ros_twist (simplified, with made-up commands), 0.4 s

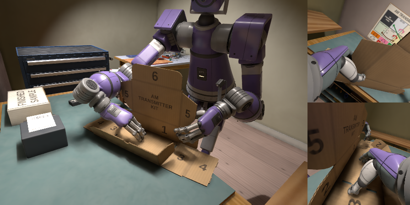R 482 -79 31, -43 5 -90, -6 100 8, 96, tips 17 -11 122, 21 106 124, 4 106 126, -12 108 121. L 429 102 96, 24 -85 -47, -93 -34 14, 39, tips 17 -21 124, 21 -75 125, 4 -75 125, -12 -76 122. Base. Camera 917 334 419, -74 -53 -41, -60 80 5

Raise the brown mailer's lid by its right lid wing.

right_twist: {linear: {x: 0.000, y: 0.000, z: 0.000}, angular: {x: 0.00, y: 0.00, z: 0.00}}
right_gripper: {position: 0.096}
right_thumb: {thumb_x: -0.003, thumb_y: 0.002, thumb_z: 0.000}
right_index: {index_x: 0.000, index_y: 0.000, index_z: 0.000}
right_middle: {middle_x: 0.000, middle_y: 0.000, middle_z: 0.000}
right_ring: {ring_x: 0.001, ring_y: -0.002, ring_z: 0.001}
left_twist: {linear: {x: -0.050, y: 0.004, z: -0.006}, angular: {x: 0.14, y: -0.23, z: -0.14}}
left_gripper: {position: 0.034}
left_thumb: {thumb_x: 0.000, thumb_y: 0.000, thumb_z: 0.000}
left_index: {index_x: 0.000, index_y: 0.000, index_z: 0.000}
left_middle: {middle_x: 0.000, middle_y: 0.000, middle_z: 0.000}
left_ring: {ring_x: 0.000, ring_y: 0.000, ring_z: 0.000}
cmd_vel: {linear: {x: 0.000, y: 0.000}, angular: {z: 0.000}}
